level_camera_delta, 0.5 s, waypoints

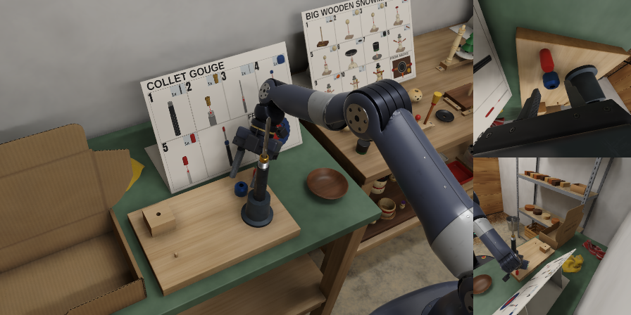R 58 885 784, -32 78 -54, 85 -1 -52, 50. Camera 959, 3 72 69, 100 -4 0

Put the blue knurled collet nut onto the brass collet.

R495524492500500500496
